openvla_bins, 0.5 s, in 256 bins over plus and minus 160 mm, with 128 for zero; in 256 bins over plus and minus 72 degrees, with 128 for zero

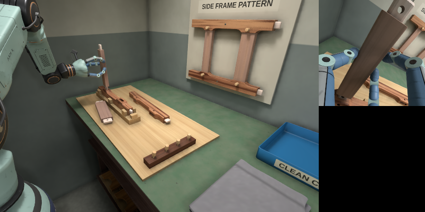R -313 -225 978, 77 -30 56, 64 34 -69, 42, tips 0 -34 148, 19 18 145, -19 18 144. Base. Camera 467, -1 -89 -45

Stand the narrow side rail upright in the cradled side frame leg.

128 135 132 128 128 128 47 128 128 128 128 128 128 128 129 129 128 128 128
